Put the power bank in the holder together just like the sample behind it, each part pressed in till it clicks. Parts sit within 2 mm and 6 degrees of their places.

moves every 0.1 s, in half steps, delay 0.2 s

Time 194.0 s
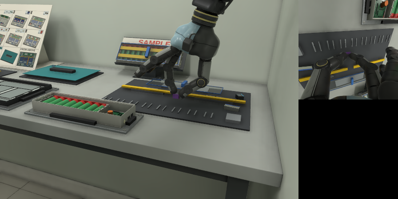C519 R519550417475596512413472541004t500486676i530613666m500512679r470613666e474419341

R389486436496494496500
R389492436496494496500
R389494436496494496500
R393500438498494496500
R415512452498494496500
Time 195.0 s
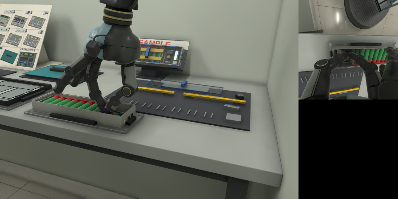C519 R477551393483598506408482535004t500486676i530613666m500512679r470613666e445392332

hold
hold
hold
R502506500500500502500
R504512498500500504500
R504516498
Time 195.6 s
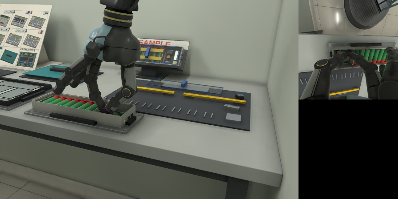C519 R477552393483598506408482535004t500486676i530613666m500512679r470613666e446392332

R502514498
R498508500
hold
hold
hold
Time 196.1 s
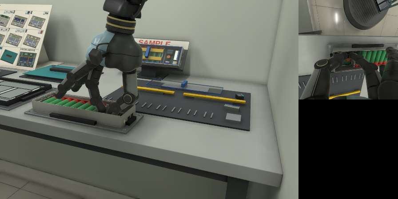C519 R477555392481598506409480535004t500486676i530613666m500512679r470613666e449395331

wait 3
Rt500501500m500497499
Rt500499500m500501500
hold
Rt500499500m500501500
Rt500498500m500501500
Rm500501500
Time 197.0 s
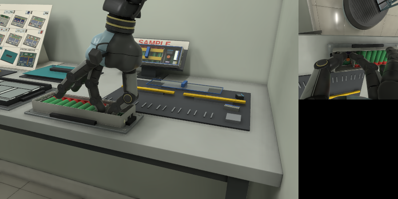C519 R477555392481598506409480535006t500485676i530613666m500514679r470613666e449395331

Rt500498500
Rt500498500
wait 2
R498496502498500494500t500503501i500512491m500494499r500512491
R496492502496500486500t500504501m500492499
R494490504494500480500t500504500
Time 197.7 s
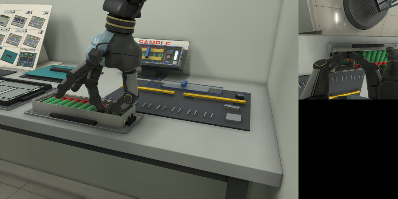C519 R477555392481598506409480535007t500484675i530613666m500514679r470614666e449395331

R494496502494500480500t500506500
R496504502t500504499m500495498r500501499
R496512500t500504498i500497503m500494497r500498502
R502514498500500498500i500495504r500496503
R502516498i500494505m500494498r500496503
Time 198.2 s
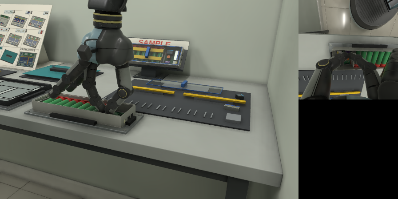C519 R476554393494600502407493536000t500488676i530624657m500508679r470623659e441389339

Rt500506498i500495504m500488496r500497502
Rt500510496i500492506m500483493r500498502
Ri500492506r500498502
Ri500492506r500497502
Ri500492505r500496503
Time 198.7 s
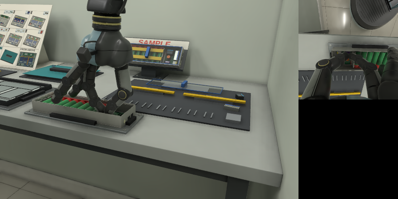C519 R476555393494600502407494536000t500490675i530614665m500509677r470613667e442389340

R502500498t500506497i500496502m500486495r500500499
R502480498t500498499i500506496m500497498r500505496
R524464506500502500500t500489500i500514490m500509500r500514489
R560456517500504498500t500487501i500513490m500514501r500514489
R601466530498506498500t500489501i500510492
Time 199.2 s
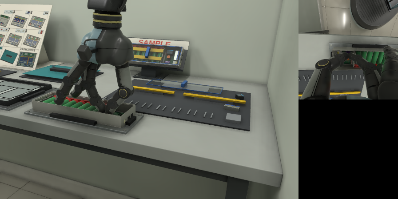C519 R476553393494600502407494536000t500488675i530612667m500508677r470608670e441389340

R623480536498506498500i500509492
R631490538498506498500m500503500r500505496
R635496537500506496500
R635500537500508496500i500503497r500505496
R635504539500508496500r500505496
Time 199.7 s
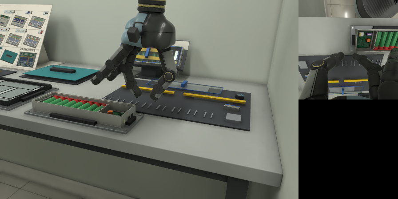C519 R503546401495600501409495540023t500476676i530623659m500522678r470619662e448394340

R633510539498506496500
R633516539498506494500
R631520538498506494500
R631522538500508494500
R613524534
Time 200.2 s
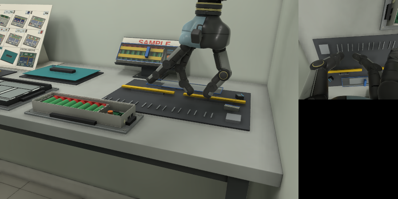C519 R536548410497600500411497546023t500476676i530622659m500522678r470624657e466410346

R582526524500504496500
R546522515
R520512506500502496500
hold
hold
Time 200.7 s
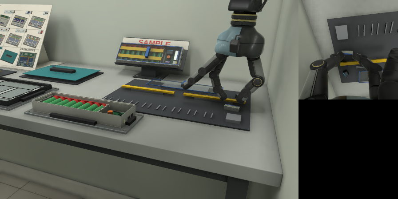C519 R558554417498600500413498549023t500476676i530622659m500522678r470625657e479428354

hold
hold
R500512500500500498500
R498522500
R498520500500502498500
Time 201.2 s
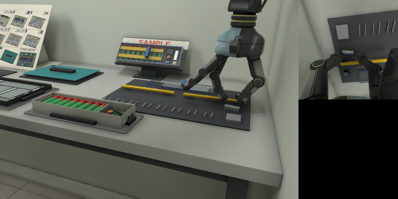C519 R558554417499600500413499549023t500476676i530622659m500522678r470625657e479428354

hold
R500498500500500498500
hold
hold
R500500500t500503500i500502498m500496500
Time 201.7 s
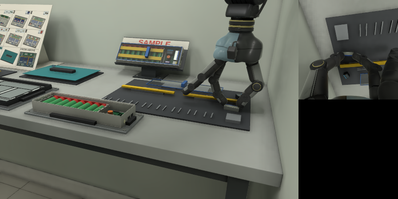C519 R558557417501600500413501550023t500476676i530622659m500522678r470625657e479429355

R500502500t500505500m500495500
Rt500505500m500494500
Rt500505500m500494500
Rt500501500m500493499
Rm500492499
Rt500500499m500492499
Rm500492499
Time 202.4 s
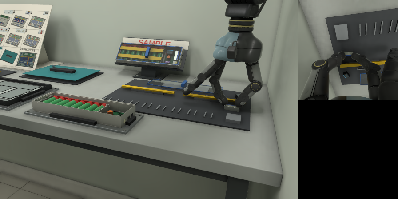C519 R558557417501600500413501550017t500479677i530621660m500519679r470625657e479429355

Rt500504499m500495498r500499501
Rt500506498i500501499m500494497r500496504
Ri500499501r500495505
Ri500498501
Rt500505499i500499501r500497502
hold
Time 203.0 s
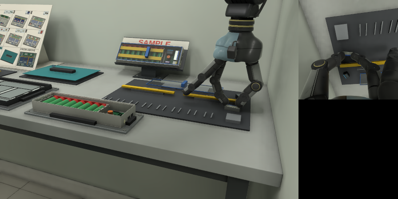C519 R558557417501600500413501550016t500478676i530620661m500518679r470622660e479429355

Ri500497503r500497502
R500496500i500499501r500495504
R498490500
R488482500
R472478503
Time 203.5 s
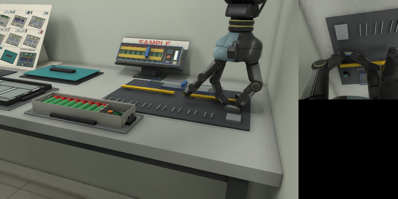C519 R558557417501600500413501550016t500479677i530617663m500517679r470616664e479429355

R440478507498500500500
R412482512
R394486516
R396492514498500502500
R418504510498500502500
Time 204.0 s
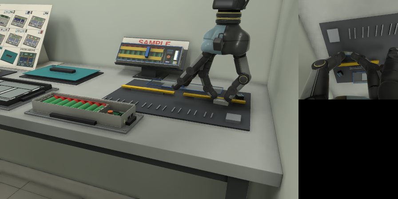C519 R547552418501600499413502550016t500479677i530619662m500518679r470613666e473420355

R448512507
R476512502
hold
hold
R500500500
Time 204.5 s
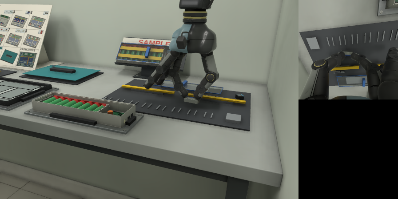C519 R530553420501600498413502550016t500479677i530619662m500518679r470614666e466411357

hold
hold
hold
R500514500
R500526500500500502500
R500524500
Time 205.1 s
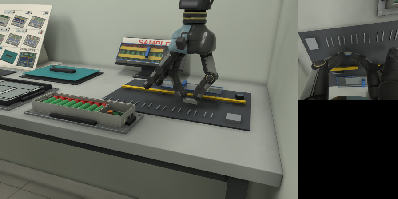C519 R529553420501600498413501550016t500479677i530619662m500518679r470614666e466412356

hold
hold
hold
R500500498
hold
hold
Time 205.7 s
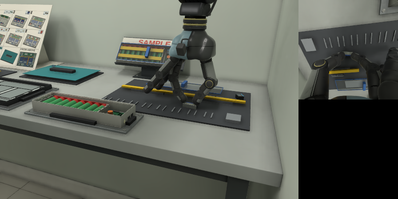C519 R529557420500600498413501550016t500479677i530619662m500518679r470613666e468414357

R500500498
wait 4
Rt500503498i500501499m500496498r500503498
Rt500500499i500504496m500500499r500508494
Rt500498499i500505496m500503499r500510492
Rm500504500
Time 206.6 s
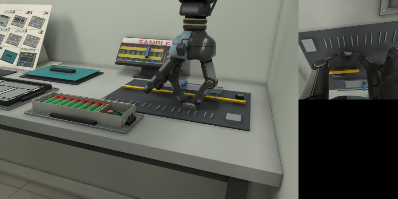C519 R529557420500600498413501550016t500479677i530619662m500518679r470614665e468414357

Rm500503500r500504496
Ri500505496
Ri500504496r500502498
Rr500503497
Ri500501499
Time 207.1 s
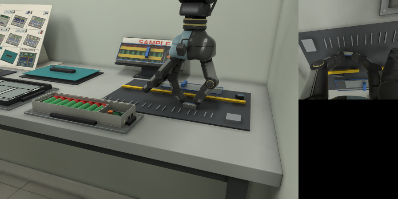C519 R529557420500600498413501550021t500477676i530622659m500521678r470622660e468414357

Rr500504496
hold
Rr500503497
hold
hold
Rr500503497
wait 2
R500488500500528500500t500499500m500501500r500503497
R502478500502556500500
R502478500502582498500r500503497
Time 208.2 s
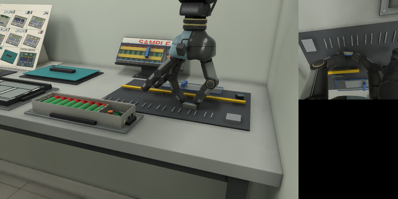C519 R529557420500600498413501550022t500477676i530625657m500521678r470619662e468414357

R502488498500596498500r500503497
R500496498500604500500r500503497
R502496498500606500500
R502496496500606500500r500505496
R500496498500606500500
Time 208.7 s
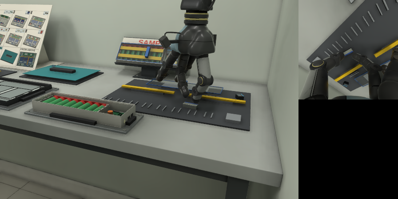C519 R530554420500600499465501594023t500476676i530625657m500522678r470616664e462409364

R500498498500604498500r500506495
R502496498500604498500r500505496
R502496498500604498500r500504496
R502496498500606500500
R500498498500606500500r500502498
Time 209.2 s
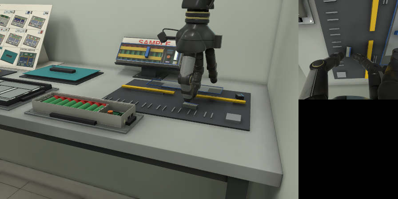C519 R530553419499600500554500584023t500476676i530625657m500522678r470621660e457407374

R502498498500604500500
R502498498500604498500
R502498496500604498500
R500500498500598500500
R500508498500578500500
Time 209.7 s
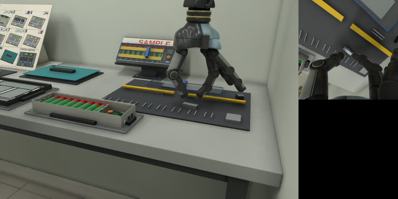C519 R531552418500600501600500508023t500476676i530625657m500522678r470625657e451406384

R502512500498554500500
R500508500498526500500
R500502500500508500500
hold
hold
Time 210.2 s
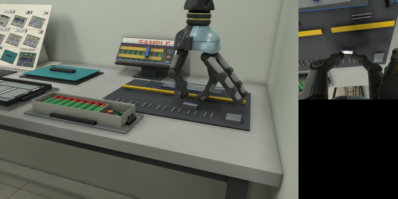C519 R531554418500600500587500450023t500476676i530625657m500522678r470625657e448408392

hold
hold
R500508502
R498516504502498498500
R498520504
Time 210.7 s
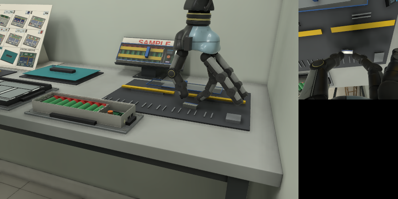C519 R531554418500600500587500450023t500476676i530625657m500522678r470625657e448408391

R498518500
hold
hold
hold
R500502500
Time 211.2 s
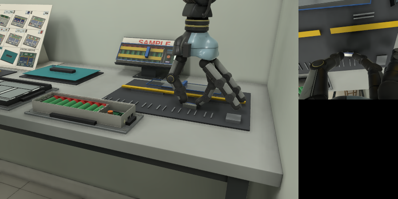C519 R531558419501600501587500451023t500476676i530625657m500522678r470625657e450409392

hold
Rt500503500m500497500
Rt500504500m500495500
Rt500504500
Rt500505500m500494500
Rt500505500m500494499
Rt500502500m500494500
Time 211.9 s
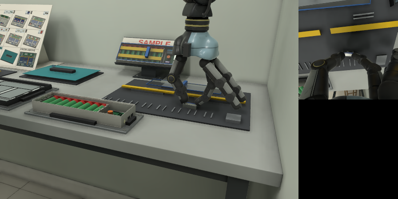C519 R531557419501600501587500451018t500479676i530625657m500520678r470625657e450409392

Rt500502499i500499501m500496498r500499501
Ri500495504m500495498r500495504
Ri500494505r500493506
Ri500493505r500492506
Ri500494505r500494505
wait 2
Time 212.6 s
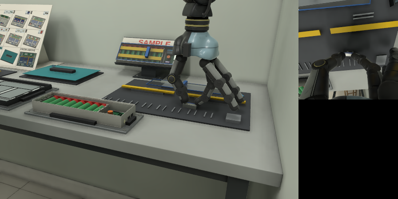C519 R531557419501600501587500451017t500480676i530619662m500519679r470618662e450409392

R500496500i500497502r500498501
R496488500500502500500
R486480494500512500500
R468474485500528502500
R439470469502554502500
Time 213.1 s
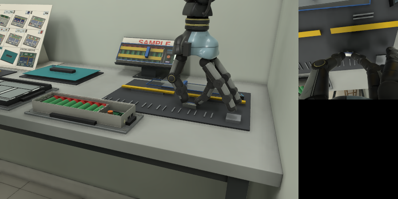C519 R531556419501600501587500450017t500479676i530613666m500519679r470613666e449409392

R413464458504576504500
R395464450504590504500
R391468448504596504500
R387476446504600502500
R387482446506598502500
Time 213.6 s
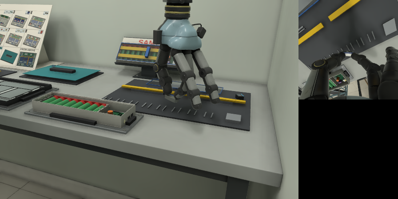C519 R514549411500600503553503415017t500479676i530613666m500519679r470613666e436397390

R393496450506592502500
R409512456504580502500
R441530471500552502500
R474538486498522500500
R496530498498504500500
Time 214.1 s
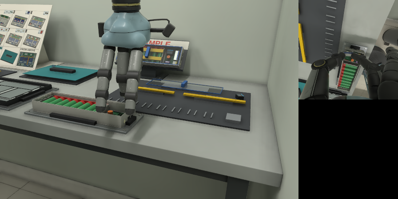C519 R490546399503600508481508402017t500479676i530613666m500519679r470613666e416385385

hold
hold
hold
hold
R500506498502500502500
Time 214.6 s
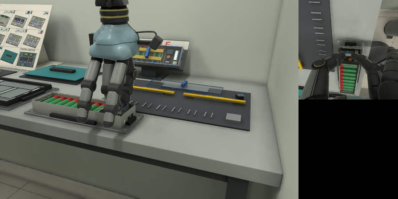C519 R485552396504600507465508407017t500479676i530613666m500519679r470613666e418387387

R500512498
R502516498
R500514500
R500510500
hold
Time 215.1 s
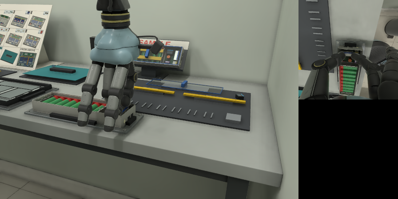C519 R485554396503600508465508407017t500479676i530613666m500519679r470613666e420388387

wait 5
Ri500501499r500501500
Rt500501500i500506496m500498499r500505496
Rt500499500i500510492m500501500r500509493
Rt500498500i500510492m500502500r500510492
hold
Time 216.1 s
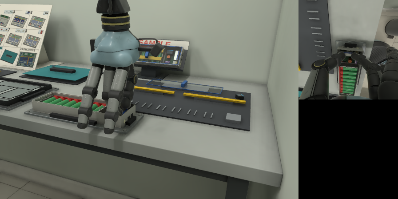C519 R485555396503600508465508407017t500479676i530615665m500519678r470615665e421388387

hold
Rt500498500
hold
hold
R500494502498500500500t500503500m500495499
R500490502496500502500t500504500m500494499
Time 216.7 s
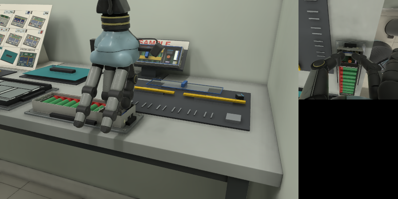C519 R485555396503600508465508407020t500478676i530625657m500521679r470625657e421388387

R500490504492500504500
R500496504488500504500t500504500m500495500
R502498506488500504500t500504500m500496500
R502500504490500504500t500504500m500496500
R502508502t500504500m500495500
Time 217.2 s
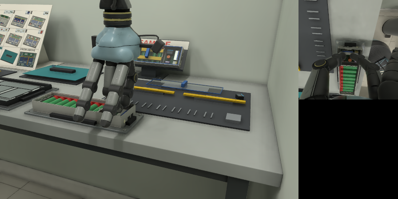C519 R485553396502600504464504407011t500481676i530625657m500515678r470625657e418389391

R500516502t500504500
R500520500t500504500m500496500
R500516498t500504500
R500516498t500501500m500499500
Rt500504498i500498501m500493497r500498502
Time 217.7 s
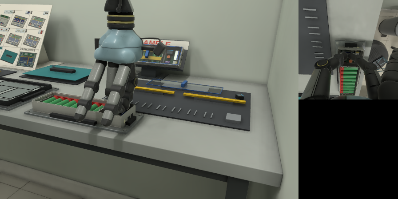C519 R485555397499600499464498407000t500487676i530625657m500509678r470625657e419391396

Rt500507497i500495505m500488495r500494505
Rt500509496i500493506m500485493r500491508
Ri500492506r500492506
R498502496t500507498i500495504m500489495r500496503
R498484496t500502500i500502498m500496498r500502498
